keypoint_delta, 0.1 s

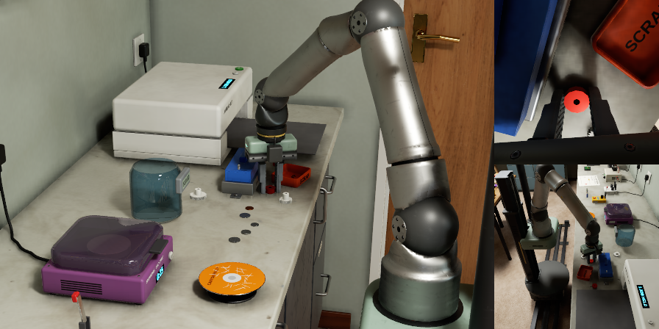R 59 738 1747, 0 100 0, 97 0 22, 25. Camera 752, 0 36 93, 100 -1 0

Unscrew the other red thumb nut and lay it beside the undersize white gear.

R500501500489500498511500503
